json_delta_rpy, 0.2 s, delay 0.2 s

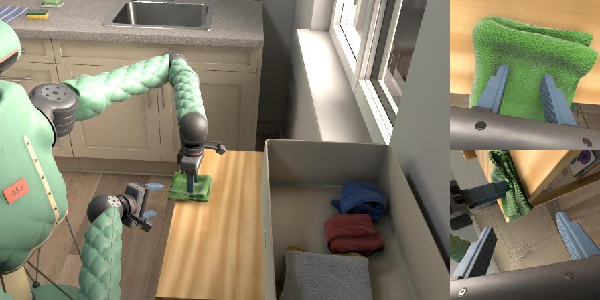R 421 181 52, 24 86 -45, -13 -43 -89, 74. L 484 320 25, -3 -1 -100, 12 -99 0, 40. Camera 897 -750 933, -23 79 -56, 96 29 3

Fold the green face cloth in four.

{"right": {"position": {"x": -0.5, "y": 1.3, "z": -1.1}, "rotation": {"roll": 0.5, "pitch": 0.1, "yaw": -0.4}}, "left": {"position": {"x": -2.8, "y": -1.1, "z": -0.1}, "rotation": {"roll": -0.4, "pitch": 0.4, "yaw": -0.8}}}
